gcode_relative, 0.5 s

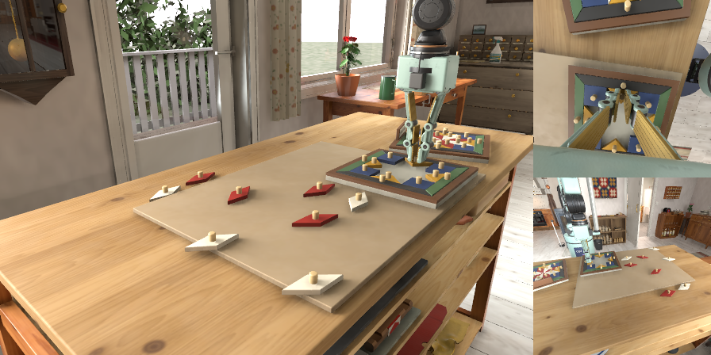R 541 110 885, 0 0 -100, -100 1 0, 11. Camera 152 1123 1198, 63 -70 -35, -75 -67 -2

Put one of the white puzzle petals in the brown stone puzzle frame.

G91 G1 X0.0 Y0.0 Z0.0 A0.0 B0.0 C0.0 S20.8
